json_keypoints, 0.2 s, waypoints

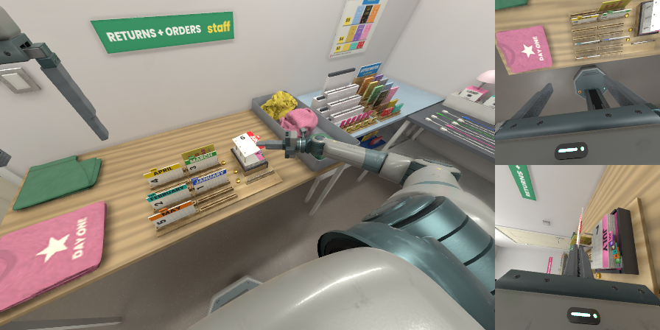R 613 -354 950, 62 77 -15, -5 -16 -99, 2. L 461 154 1279, 0 0 -100, 0 -100 0, 128. Base. Camera 124 -38 1463, 59 -31 -75, -46 -89 0
{"right": {"points": [538.1, -446.8, 967.8, 613.1, -352.7, 960.7, 612.1, -356.2, 938.7]}, "left": {"points": [461.4, 153.3, 1399.5, 461.1, 79.5, 1279.4, 461.1, 227.5, 1279.6]}, "base": [0.0, 0.0, 0.000]}

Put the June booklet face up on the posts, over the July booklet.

{"right": {"points": [538.0, -446.7, 956.0, 613.2, -352.9, 947.7, 612.0, -356.0, 927.7]}, "left": {"points": [461.5, 153.6, 1399.4, 461.3, 79.7, 1279.3, 461.3, 227.7, 1279.5]}}
